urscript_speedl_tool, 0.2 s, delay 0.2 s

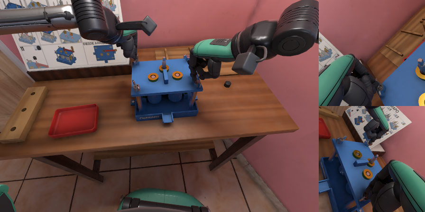R 97 284 306, -14 98 11, -71 -18 68, 0, tips 21 44 80, 18 43 122, 6 43 75, -10 40 66, -22 39 59. L -89 284 411, 3 99 17, -16 17 -97, 0, tips 21 -43 81, 18 -44 123, 6 -43 75, -10 -40 66, -22 -39 60. Base. Head 6 46. Camera 1266, -1 81 58, 100 1 0

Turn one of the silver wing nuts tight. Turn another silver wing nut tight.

speedl(in_tool([-0.015, -0.021, -0.004, 0.00, 0.00, 0.00]), a=5) # right
rq_move(255) # right
set_thumb([0.000, 0.000, 0.000]) # right
set_index([-0.005, 0.007, -0.001]) # right
set_middle([0.000, 0.000, 0.000]) # right
set_ring([0.000, 0.000, 0.000]) # right
set_little([0.000, 0.000, 0.000]) # right
speedl(in_tool([0.025, 0.013, -0.004, 0.00, 0.00, 0.00]), a=5) # left
rq_move(255) # left
set_thumb([0.000, 0.000, 0.000]) # left
set_index([-0.002, -0.016, 0.004]) # left
set_middle([0.000, 0.000, 0.000]) # left
set_ring([0.000, 0.000, 0.000]) # left
set_little([0.000, 0.000, 0.000]) # left
set_base([0.002, -0.001, 0.00])
set_head([0.00, 0.00])
